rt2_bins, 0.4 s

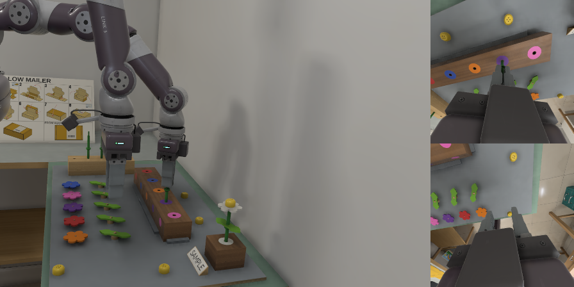R 372 -241 183, 0 0 -100, 0 -100 0, 40. L 537 -47 118, 0 0 -100, -44 -90 0, 7. Base. Camera 268 -1025 491, 36 90 -25, 93 -35 10

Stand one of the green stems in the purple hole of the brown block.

0 128 128 128 128 128 128 145 128 128 128 128 128 128 150 128 128 128
